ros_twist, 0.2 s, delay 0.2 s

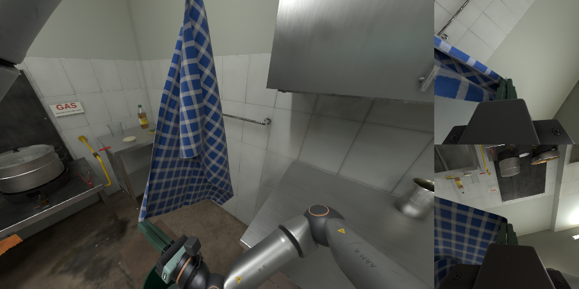R 385 163 1059, 61 78 16, -78 56 26, 2. L 609 16 1600, 89 -46 4, 30 65 70, 2. Head -5 28. Camera 131 -8 1429, 88 -8 -47, -9 -100 0

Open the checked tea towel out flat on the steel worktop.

right_twist: {linear: {x: -0.066, y: -0.144, z: 0.047}, angular: {x: -0.37, y: 0.18, z: 0.61}}
right_gripper: {position: 0.000}
left_twist: {linear: {x: 0.009, y: 0.062, z: 0.006}, angular: {x: -0.26, y: 0.04, z: -0.29}}
left_gripper: {position: 0.000}
head: {pan: 0.00, tilt: 0.00}
